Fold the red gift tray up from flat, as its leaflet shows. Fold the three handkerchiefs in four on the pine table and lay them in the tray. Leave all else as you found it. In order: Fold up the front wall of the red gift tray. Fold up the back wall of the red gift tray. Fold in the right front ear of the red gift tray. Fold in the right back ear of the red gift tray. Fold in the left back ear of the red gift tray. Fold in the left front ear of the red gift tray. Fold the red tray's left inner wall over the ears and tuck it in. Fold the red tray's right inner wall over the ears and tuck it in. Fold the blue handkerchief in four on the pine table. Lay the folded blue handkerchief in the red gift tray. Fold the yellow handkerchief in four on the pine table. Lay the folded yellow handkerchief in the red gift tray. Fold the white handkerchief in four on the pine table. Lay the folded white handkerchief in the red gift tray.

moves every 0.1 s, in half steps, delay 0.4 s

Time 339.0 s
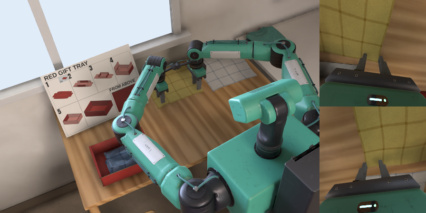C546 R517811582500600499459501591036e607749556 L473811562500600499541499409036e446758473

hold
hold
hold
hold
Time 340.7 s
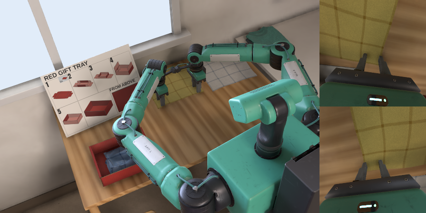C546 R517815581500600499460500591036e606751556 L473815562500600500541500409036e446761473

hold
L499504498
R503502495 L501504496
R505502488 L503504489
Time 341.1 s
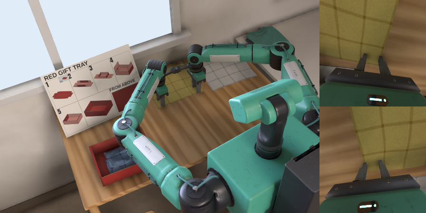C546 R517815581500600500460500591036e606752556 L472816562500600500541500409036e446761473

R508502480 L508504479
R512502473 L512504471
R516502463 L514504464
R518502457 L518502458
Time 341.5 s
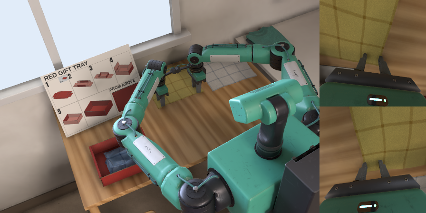C546 R517816581499600500459500591036e606752556 L473816562500600500541500409035e446762473

R519502454 L519504454
R521502453 L518504452
R520502452 L518504452
R519502454 L519504454
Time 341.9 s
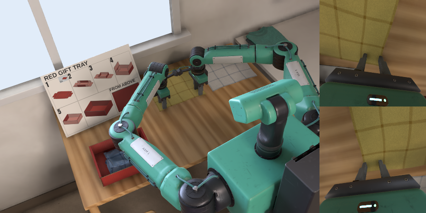C546 R519816576499600500460500591036e610752557 L475816557500600500541500409035e442762470

R518502458 L518504458
R516502463 L516504463
R513502469 L513504469
R509502476 L509504476
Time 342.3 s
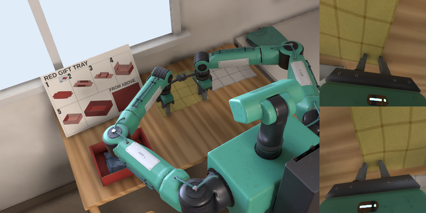C546 R523816566499600500460500591036e616752557 L479816547500600500541500409035e437764464

R506502486 L505504484
R504502492
hold
hold
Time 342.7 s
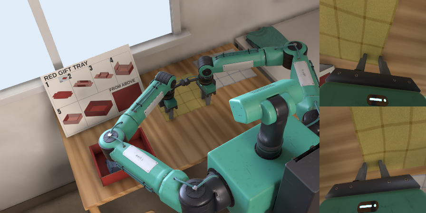C546 R526816559499600500460500591036e619752556 L482816540500600500541500409035e433765461

R501496497 L501496496
R501488497 L501488496
R499476498 L500476500
R499468503 L497468503
R496472520 L489472518
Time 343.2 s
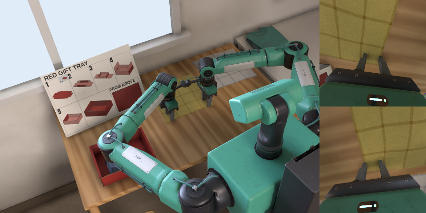C546 R527816557499600500459500591036e620752556 L483816538500600500541500409035e433765460

R491482537e485486500 L481482533500502500500
R489490545e477488501 L477490541
R488494548502500499500e477498501 L477494541
R490498547 L476496541
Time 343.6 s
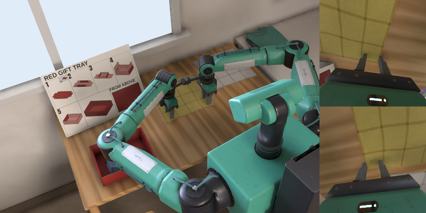C546 R527811558500600500460500591036e620751556 L483812538500600500541500409036e433763461

R489498545 L476498543
R490500547 L478500543
R489504544 L479504538e526490523
R491512530 L483512526e519498515
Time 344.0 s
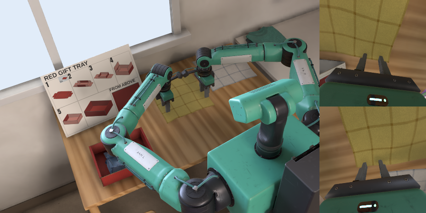C546 R525809567500600500460500591036e617749556 L478809547500600499540499408036e436761464

R497518516 L490518514
R500520506 L497520505
R500516500 L500516500
R499508498 L501508497
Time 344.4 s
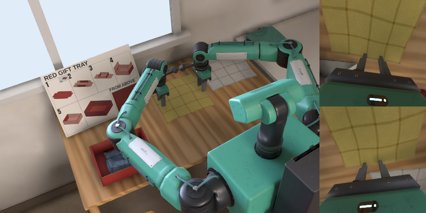C546 R522810578500600500459500591036e613750557 L473810557500600499540499408036e442760469

hold
hold
hold
R499498498 L500500500
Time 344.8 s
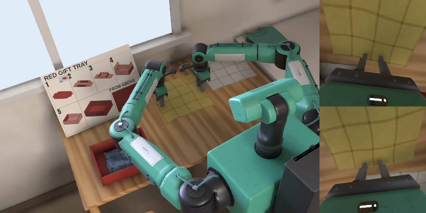C546 R522814580500600500459500591036e612752557 L472814559500600500540500408036e443762471

R498502501 L498502501
R499504503 L498504501
R500504500 L498506501
R499504498 L500506500
R499504498 L499504498
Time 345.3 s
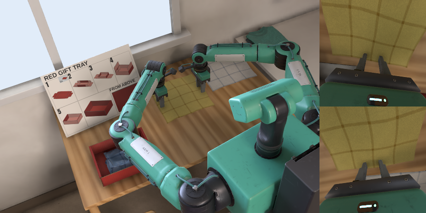C546 R522814580500600500460500591036e612752557 L472814559500600500540500408036e443762471

R499506498 L499506498
hold
hold
hold
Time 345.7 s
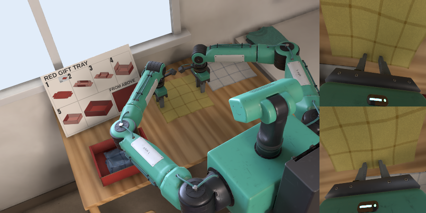C546 R521815581500600500460500591036e611753557 L472816560500600500540500408036e444762471

R501506497500500500493 L501504497500500500493
L501504496
hold
R501504497
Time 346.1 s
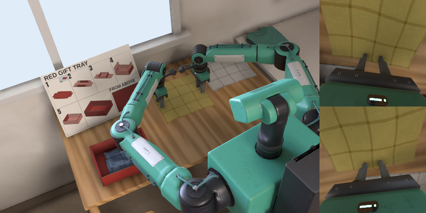C546 R521816581500600500460500591036e611753557 L472816560500600500540500408036e444763471

R501504496499500498494 L499506496500500500495
hold
hold
R501506497 L499504496
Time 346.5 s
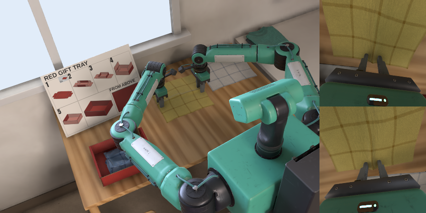C546 R521816581500600500460500591029e611753557 L472816559500600500540500408028e444763471

R501506496500500500495 L501504496500498500494
hold
hold
R501504497
R503504495498500501494 L501506496500502500495
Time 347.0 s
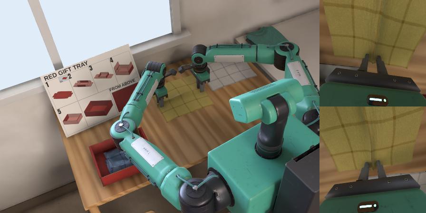C546 R521816581501600500460500591023e611753557 L472816559500600500540500408023e444763471

hold
R501506497
R501506497
R501506497500500500494 L501504496499500498494
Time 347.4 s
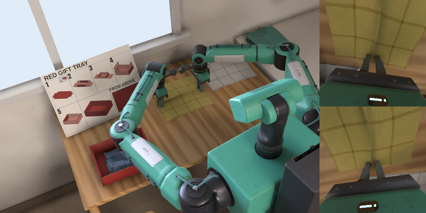C546 R521816580500600500460500591012e611753557 L472816559500600500540500409013e444763471

R501506496500500500494 L501504496499500498494
L499506496500500500495
R501504497
R501504497499500498495
R501506497
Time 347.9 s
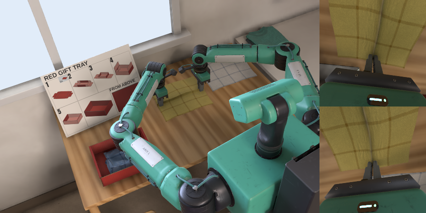C546 R522816580500600500460500591004e611753557 L472816559500600500540500408004e443763470

L499504498
hold
hold
R501504497 L501506496
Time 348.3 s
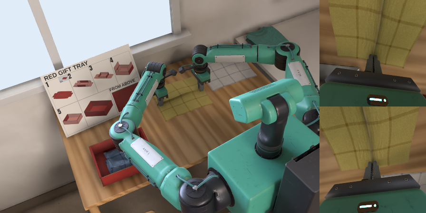C546 R522816580500600500460500591002e611753557 L472816559500600500540500408002e443763470

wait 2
R501500497 L501500496
R501494497498502501500 L501494496
R501490497 L499490498
R501488496 L499486498
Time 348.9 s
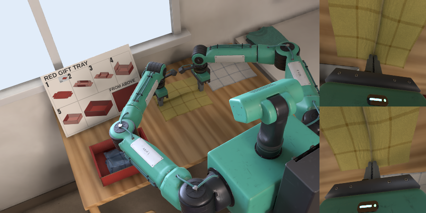C546 R522816580500600500460500591002e611753557 L472816559500600500540500408002e443763470

R501484496 L501482496
R501478496 L503478495
R500468494 L503470495
R500460494 L504460492
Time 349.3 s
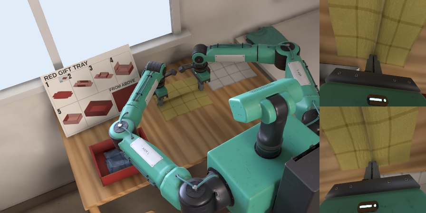C546 R522815580500600499460501592002e612753557 L472815558500600500540500408002e443763470

R501450491 L505450490
R505442488 L506442492
R510438484500504500500e506468498 L508440491500502500500
R512442479500506500500 L511442490498506501500
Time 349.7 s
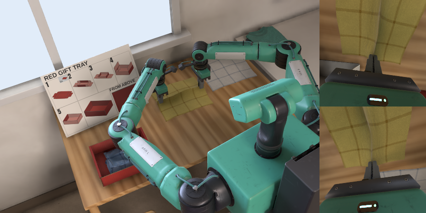C546 R522809579500600499460501592002e612751557 L473809558500600500540500408002e443760470

R517446476500508500500 L513444489500508500500
R520448470500510500500 L515448489500510500500e506472504
R523450467500514500500 L516452491500514500500e508470506
R526454462500518500500 L517456493500518500500
